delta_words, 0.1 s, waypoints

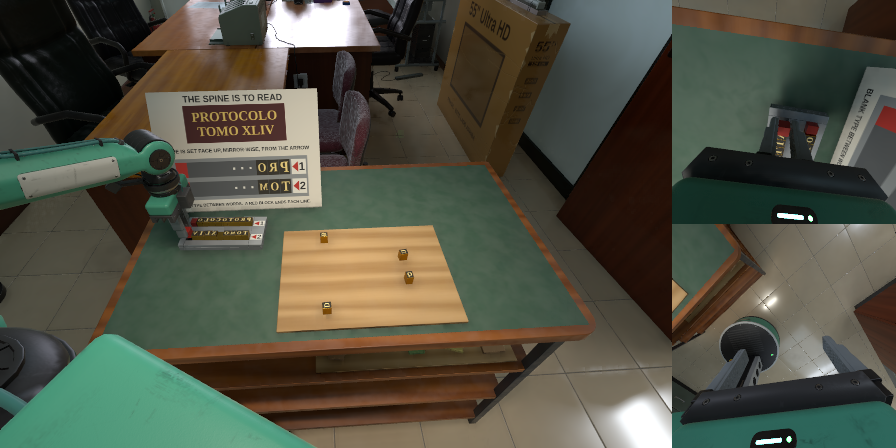R 523 277 61, 0 100 0, 91 0 -42, 110. L -359 551 535, -1 100 -1, -1 1 100, 17. Base. Head 25 45. Camera 601, 0 71 71, 100 0 0

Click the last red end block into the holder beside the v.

R near 1 tipaway 0 L down 6 tipaway 0 close 8 E498500
